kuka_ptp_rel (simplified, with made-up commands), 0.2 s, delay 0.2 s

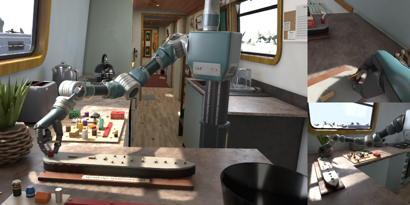R joints 52 17 -23 50 31 -53 30, 783 -188 69, 15 36 -92, 95 -30 4, 4, tips 15 34 124, 16 61 125, 6 45 63, -10 43 56, -22 42 51. Torso joints 811. Base. Camera 1281 546 419, -80 -56 -21, -58 82 4

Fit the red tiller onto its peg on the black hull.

PTP_REL {A1 -0.15, A2 0.13, A3 0.03, A4 0.51, A5 -0.06, A6 -0.24, A7 0.19}
GRIP(7.3)
SET_thumb({thumb_x -0.2, thumb_y -2.7, thumb_z -0.1})
SET_index({index_x -0.2, index_y 2.0, index_z -0.2})
